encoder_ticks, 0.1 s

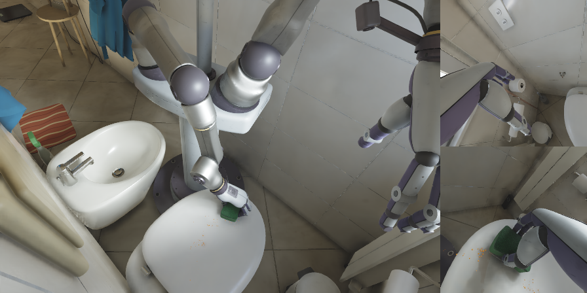R joints -56 103 92 -36 -29 -14, 213 287 468, 1 0 -100, -26 97 0, 46, tips 17 18 137, 25 81 138, 6 81 138, -14 77 134. L joints 18 -7 103 -29 42 16, 380 518 1103, 0 0 -100, -90 -44 0, 106, tips 17 12 136, 28 -115 137, 5 -116 138, -18 -116 134. Camera 651 402 1380, -57 -26 -78, -48 87 6
1409,3221,3095,1643,1723,1890,46,17,18,137,25,81,138,6,81,138,-14,77,134,2250,1967,3219,1715,2531,2231,106,17,12,136,28,-115,137,5,-116,138,-18,-116,134

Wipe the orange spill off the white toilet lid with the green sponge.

1440,3227,3053,1580,1753,1926,31,16,25,137,25,79,138,5,80,137,-14,76,134,2251,1967,3219,1716,2530,2230,106,17,12,136,28,-115,137,6,-116,138,-18,-116,134
